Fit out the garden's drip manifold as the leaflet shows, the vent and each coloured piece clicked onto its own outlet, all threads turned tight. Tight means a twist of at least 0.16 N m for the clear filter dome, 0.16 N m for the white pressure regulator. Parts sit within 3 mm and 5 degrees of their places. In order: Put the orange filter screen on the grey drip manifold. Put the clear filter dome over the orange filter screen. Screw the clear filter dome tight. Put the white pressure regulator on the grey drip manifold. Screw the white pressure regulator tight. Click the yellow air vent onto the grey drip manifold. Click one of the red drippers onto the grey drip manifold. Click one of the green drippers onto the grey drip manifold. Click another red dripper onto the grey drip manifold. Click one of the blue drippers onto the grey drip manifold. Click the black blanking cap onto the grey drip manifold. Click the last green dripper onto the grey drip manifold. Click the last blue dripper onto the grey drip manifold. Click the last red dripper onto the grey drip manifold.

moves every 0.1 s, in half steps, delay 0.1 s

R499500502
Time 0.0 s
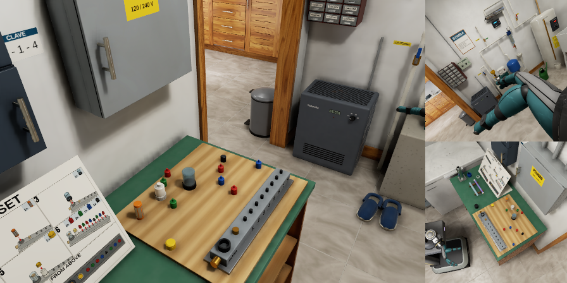C535 R613589407471523593596507528081t513490603i518589604m503590605e624575281

Rm500499500
Ri498500500m500484499
Ri496500500m500463488
Ri496500500m501452468
Ri497500500m502462463
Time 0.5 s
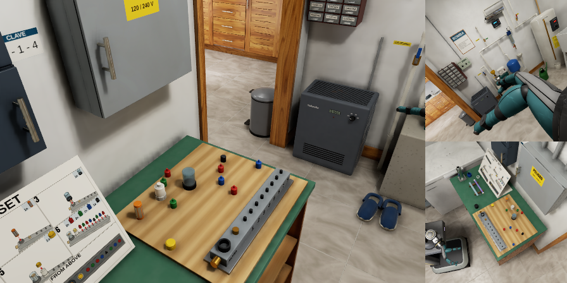C535 R613589407471523593596507528074t513490603i515589604m503564600e624575281

Rm502482471
hold
Rm500498494
Rm500500496
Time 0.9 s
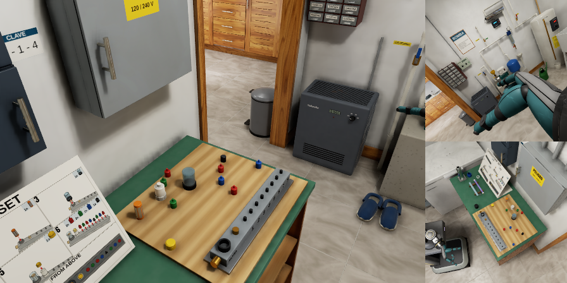C535 R613589407471523593596507528061t513490603i513589604m505537566e624575281

R490504505498496499500t500506501i499495501
R472510506497492497500t500511501i499489501
R449520510494484493500t500512501i500488501
R427528512491476490500t500513500i500487500
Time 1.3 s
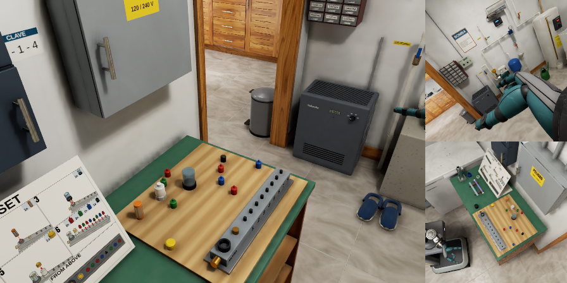C535 R610590408468524592595506531050t513497604i512581605m505537563e624575281

R409536512490470487500t500512500i500488500
R399540510489466485500t500512500i500488500
R396546507489466485500t500506500i500495500
R395548504488466487500t501517498i502485498m500500498
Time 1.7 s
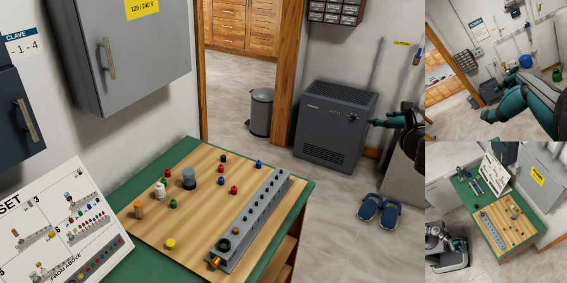C535 R593597409454533582588501548029t513511605i513567605m505537563e624573286

R397550498488466487500t500502500i500497500m500500499
R399552495488464487500t500502500
R401556489487464484500t500507499i500493499
R403560485487466484500t500499500i500502500m500500501
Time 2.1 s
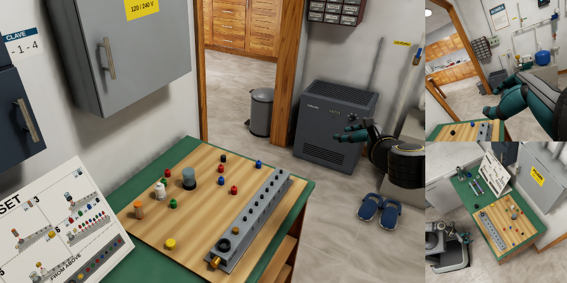C535 R573607408441544568575498566020t513516604i513562605m505537562e622570292

R405562480488466487500i500502500
R407562474488464487500
R413564470488464487500
R415566464487464484500
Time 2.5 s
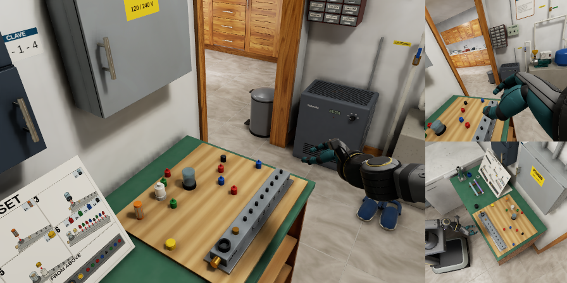C535 R555619403432554550558497581020t513517604i513562605m505537562e618568300

R421570460486466486500
R422570457486464486500
R430568455488466487500
R436562455488468487500
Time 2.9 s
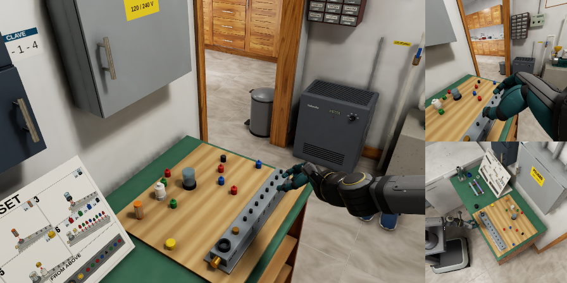C535 R540632395429564529538500592021t513516604i513562605m505537562e613567306

R448552462491474490500
R463538473492480493500
R478524485496486494500
R490510494
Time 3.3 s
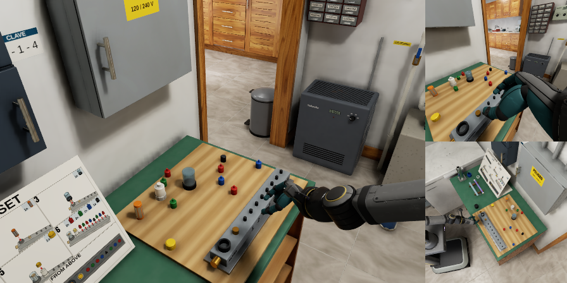C535 R530641387430570514523503597021t513516604i513562605m505537562e609567311

hold
hold
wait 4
R501498503
hold
